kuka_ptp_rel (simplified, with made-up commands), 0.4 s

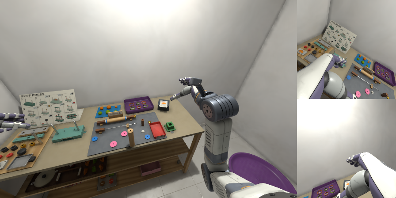R joints 26 22 13 143 13 -90 60, 519 -315 496, 79 32 -52, 56 -71 43, 96, tips 15 -12 123, 21 106 124, 4 106 125, -13 107 122, -28 104 102. L joints 33 52 4 123 61 -88 90, 540 296 467, 40 -71 -58, -79 -59 18, 96, tips 15 12 123, 21 -106 124, 4 -106 125, -13 -107 122, -28 -104 102. Torso joints 806. Base. Head -20 33. Camera 133 -31 738, 79 -28 -55, -33 -94 0

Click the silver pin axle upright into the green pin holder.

R: PTP_REL {A1 -0.21, A2 0.02, A3 0.30, A4 0.03, A5 0.22, A6 0.14, A7 -0.08}
L: PTP_REL {A1 0.11, A2 -0.01, A3 -0.10, A4 0.14, A5 -0.05, A6 -0.10, A7 0.15}
SET_base({forward 25.5, left -2.4, turn_left 11.94})
